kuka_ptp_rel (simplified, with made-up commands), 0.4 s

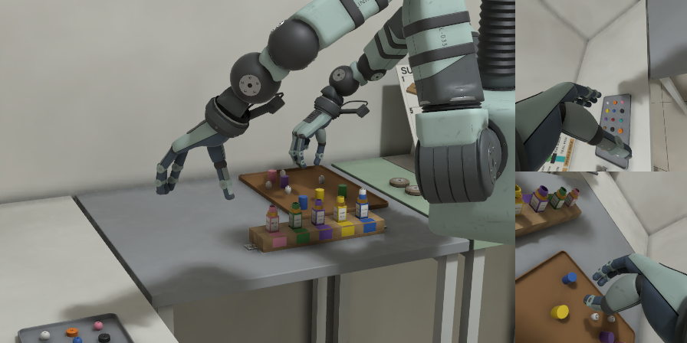R joints 137 35 -26 85 -40 -36 -66, 497 -408 905, -1 0 -100, 65 76 -1, 25, tips 12 21 104, 20 58 105, 6 58 106, -8 34 55. L joints 170 -13 -36 129 -34 -11 -11, 433 287 1054, 0 0 -100, -100 0 0, 81, tips 13 10 103, 18 -89 104, 3 -89 105, -11 -90 102. Torso joints 680. Base. Camera -109 1373 1444, 36 -89 -29, -92 -38 0

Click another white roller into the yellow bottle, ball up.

R: PTP_REL {A1 -22.50, A2 7.62, A3 20.29, A4 -31.18, A5 0.34, A6 -12.51, A7 6.17}
L: PTP_REL {A1 0.12, A2 0.04, A3 -0.11, A4 0.13, A5 -0.03, A6 0.00, A7 -0.16}
